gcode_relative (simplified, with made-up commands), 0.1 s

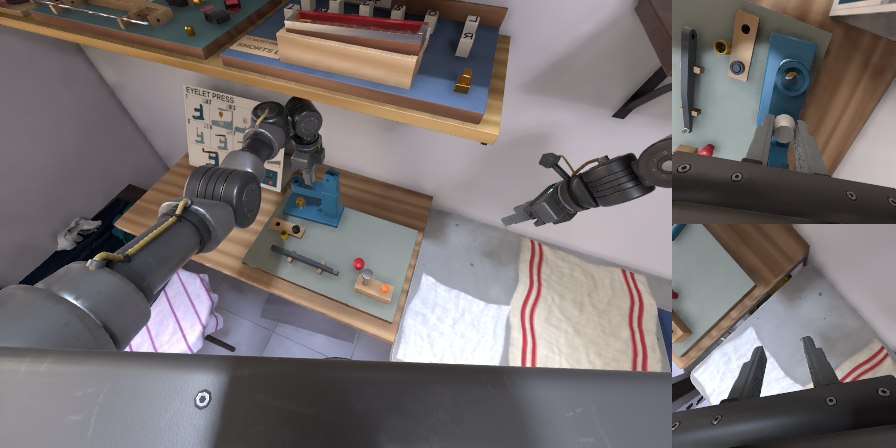R 515 -427 1055, 28 24 -93, 65 -76 0, 44. L 675 98 1000, 1 0 -100, 96 -27 1, 24. Base. Head 2 57. Camera 121 2 1600, 54 2 -84, 3 -100 0

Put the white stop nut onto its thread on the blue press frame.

T2 G91 G1 X0.1 Y-1.2 Z-1.9 A0.0 B0.0 C0.0 S18.3
